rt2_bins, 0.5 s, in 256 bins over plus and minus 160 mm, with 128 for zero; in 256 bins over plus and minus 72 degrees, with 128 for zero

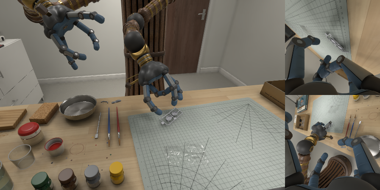R 725 -342 258, 29 66 -69, -49 -52 -70, 195, tips 0 -141 158, 37 0 179, 0 140 161, -37 0 179. L 834 -52 66, 56 42 -72, -58 -43 -69, 0, tips 0 -35 124, 67 0 179, 0 -20 179, -67 0 179. Camera 1332 -232 434, -84 12 -54, 15 99 -1

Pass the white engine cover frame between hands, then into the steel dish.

0 128 128 128 128 128 128 0 128 128 128 128 128 128 128 128 128 128 128 128 129 128 102 128 128 129 255 128 128 128 128 128 128 128 128 128 128 128 128
